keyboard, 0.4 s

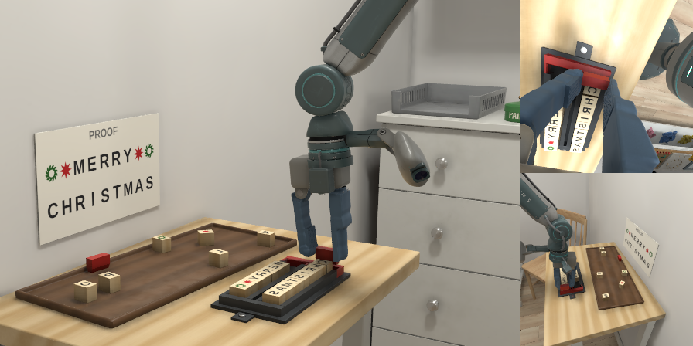R 122 349 1124, 10 99 -5, 87 -11 -48, 35. Camera 394, 0 20 98, 100 -1 0

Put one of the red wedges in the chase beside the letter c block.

> a1 f1 s3 x8
